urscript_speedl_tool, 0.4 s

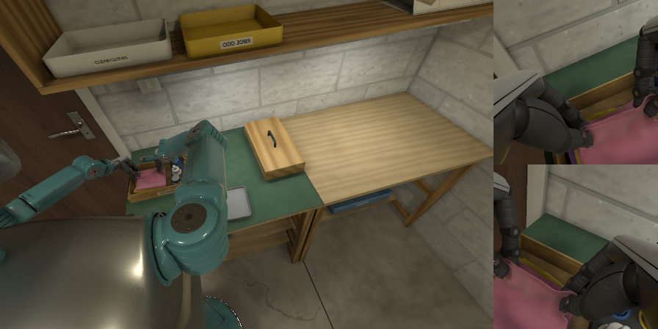R -440 739 655, -38 91 -15, -27 4 96, 0, tips 14 38 125, 21 49 125, 2 48 125. L -528 735 630, 41 91 7, 27 -5 -96, 0, tips 15 -38 126, 20 -51 126, 6 -50 127. Base. Camera 1609, -4 75 66, 100 6 0

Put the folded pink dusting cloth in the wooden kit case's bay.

speedl(in_tool([-0.010, 0.019, 0.025, 0.03, 0.00, 0.01]), a=5) # right
rq_move(255) # right
set_thumb([0.000, 0.000, 0.000]) # right
set_index([0.000, 0.000, 0.000]) # right
set_middle([0.000, 0.000, 0.000]) # right
speedl(in_tool([-0.011, -0.019, 0.024, -0.02, 0.00, -0.01]), a=5) # left
rq_move(255) # left
set_thumb([0.000, 0.000, 0.000]) # left
set_index([0.000, 0.000, 0.000]) # left
set_middle([0.000, 0.000, 0.000]) # left
set_base([0.000, 0.000, 0.000])
